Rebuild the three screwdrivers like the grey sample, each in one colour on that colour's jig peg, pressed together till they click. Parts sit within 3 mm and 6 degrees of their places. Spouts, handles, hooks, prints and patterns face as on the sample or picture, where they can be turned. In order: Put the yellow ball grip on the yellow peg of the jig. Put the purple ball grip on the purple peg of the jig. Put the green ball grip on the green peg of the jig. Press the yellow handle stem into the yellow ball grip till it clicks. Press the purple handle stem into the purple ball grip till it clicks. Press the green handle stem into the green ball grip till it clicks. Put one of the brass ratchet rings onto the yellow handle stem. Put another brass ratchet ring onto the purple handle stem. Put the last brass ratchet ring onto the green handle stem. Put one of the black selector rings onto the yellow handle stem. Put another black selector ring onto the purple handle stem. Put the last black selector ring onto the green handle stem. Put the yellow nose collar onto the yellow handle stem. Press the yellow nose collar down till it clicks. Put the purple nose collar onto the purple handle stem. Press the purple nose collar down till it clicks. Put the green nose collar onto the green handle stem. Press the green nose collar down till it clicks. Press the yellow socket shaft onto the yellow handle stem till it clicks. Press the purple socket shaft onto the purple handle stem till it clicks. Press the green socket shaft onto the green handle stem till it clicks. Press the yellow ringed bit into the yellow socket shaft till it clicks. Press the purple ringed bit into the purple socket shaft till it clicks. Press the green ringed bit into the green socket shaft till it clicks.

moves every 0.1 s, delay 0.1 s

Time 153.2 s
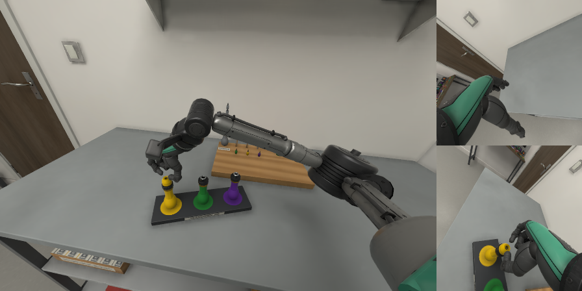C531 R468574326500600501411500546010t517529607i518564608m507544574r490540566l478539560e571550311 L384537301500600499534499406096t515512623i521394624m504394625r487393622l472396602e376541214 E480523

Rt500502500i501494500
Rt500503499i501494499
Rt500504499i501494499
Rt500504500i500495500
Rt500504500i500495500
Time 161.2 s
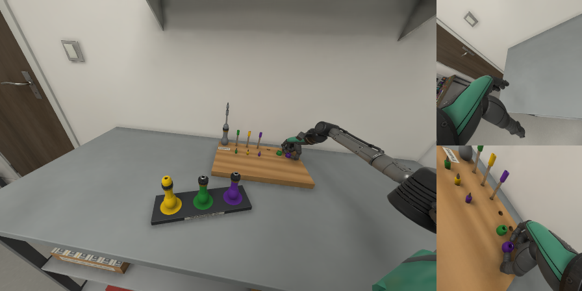C531 R595601398500600500466500594015t517526607i517567608m506543574r490540566l479539559e604550293 L384537301500600499534499406096t515512623i521394624m504394625r487393622l472396602e376541214 E480523

Rt500503500i500495500
Rt500500499i500499499
R500497500t500503498i501497498m500500498r500500498l500500499
R499492499m500500497r500500497l501500497
R496485496t501504499i501496499m500500497
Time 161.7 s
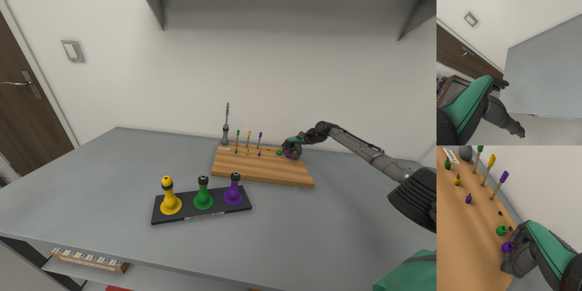C531 R595600398500600500466500594012t517527606i518564608m506544573r490540565l479539559e604550293 L384537301500600499534499406096t515512623i521394624m504394625r487393622l472396602e376541214 E480523

R490480491t500504499i500494498m500500497r500500497l501500497
R482477484t500505498i501493497m500500497r500500497
R473478477t500506498i501492497m500500497l500500498
R466480471t500506497m500500497r500500497l500500498
R463482468
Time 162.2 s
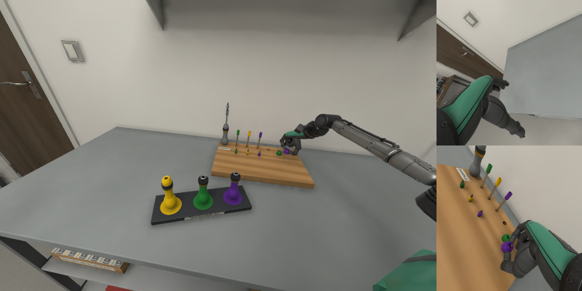C531 R586590390500600501466500594011t517528607i518564608m507544568r491540561l479539555e610546287 L384537301500600499534499406096t515512623i521394624m504394625r487393622l472396602e376541214 E480523

R461484467500499501500m500500497r499501497l500501498
R460485467
R460486467
R460487467m500501498r500501499l500501499
R460488466
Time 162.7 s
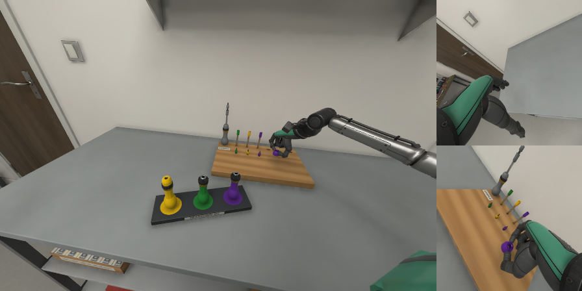C531 R565582373500600501466499594011t517528607i517564608m507544565r490541557l479540552e616541278 L384537301500600499534499406096t515512623i521394624m504394625r487393622l472396602e376541214 E480523

R460488466500500501500
R460489466r500501499l500501499
R460489467
R459490467
R459491466
